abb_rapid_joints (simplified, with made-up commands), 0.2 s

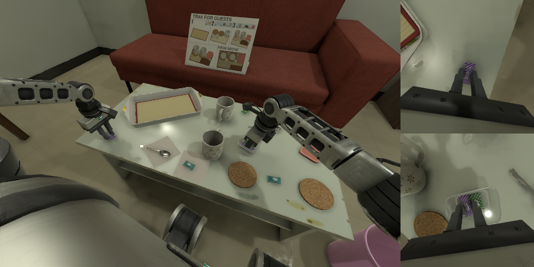R joints 63 0 -72 54 62 -79 -27, 522 44 27, 4 17 -98, 97 -23 0, 23. L joints 70 90 -102 82 95 -58 -98, 306 582 14, 1 1 -100, -100 -3 -1, 17. Torso joints 32. Base. Head 28 48. Camera 109 37 500, 59 32 -74, 47 -88 0
T_ROB_R: MoveAbsJ [63.1,-0.1,-71.6,54.2,62.4,-78.9,-26.6], v10, fine, tool0;
T_ROB_R: g_MoveTo 23.2;
T_ROB_L: MoveAbsJ [70.1,90.1,-102.2,82.0,94.8,-57.9,-98.0], v10, fine, tool0;
T_ROB_L: g_MoveTo 17.3;
Set_torso [31.9];
Set_base [0.0,0.0,0.0];
Set_head [28.2,48.1];

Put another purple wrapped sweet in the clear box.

T_ROB_R: MoveAbsJ [63.6,0.6,-71.2,56.0,62.6,-80.2,-25.8], v50, fine, tool0;
T_ROB_R: g_MoveTo 32.2;
T_ROB_L: MoveAbsJ [70.9,91.1,-101.2,83.1,94.1,-59.6,-97.6], v50, fine, tool0;
T_ROB_L: g_MoveTo 13.6;
Set_base [-0.1,-0.1,0.0];
Set_head [28.1,48.0];
